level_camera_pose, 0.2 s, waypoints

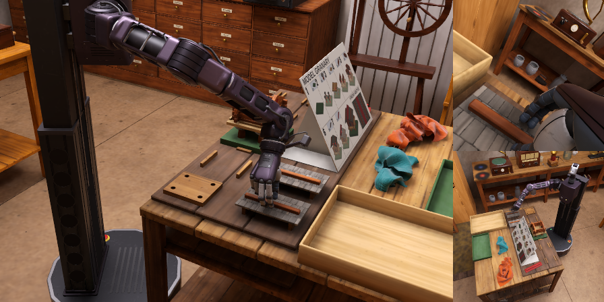R 135 708 1015, 15 99 -8, -48 0 -88, 27, tips 12 19 105, 20 59 106, 5 59 105, -8 34 55, -18 33 50. Base. Camera 778, 1 49 87, 100 -3 0
R534677504515599492452500412027t500500500i500500500m500500500r500500500l500500500 B500500500

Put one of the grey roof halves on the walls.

R534678504515599492452500412014t500507500i500493500m500495500l499500499
